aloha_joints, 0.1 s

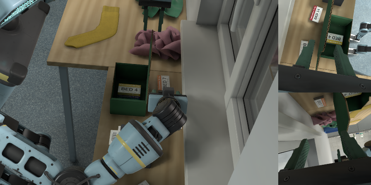R joints 96 25 -46 80 102 -73 133, 607 -33 209, 2 87 -50, -100 1 -1, 64. L joints 122 49 -68 86 117 -91 -50, 556 224 274, -1 -57 -82, -100 3 0, 39. Torso joints 340. Base. Camera 500 -869 1070, 2 70 -72, 100 4 6
[2.135, 0.863, -1.183, 1.501, 2.037, -1.585, -0.865, 0.36, 1.675, 0.430, -0.796, 1.396, 1.784, -1.273, 2.316, 0.58, 0.340, 0.000, 0.000, 0.000]

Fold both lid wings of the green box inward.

[2.067, 0.847, -1.193, 1.561, 1.992, -1.502, -0.841, 0.27, 1.675, 0.431, -0.796, 1.397, 1.784, -1.273, 2.316, 0.58, 0.340, 0.000, 0.000, 0.000]
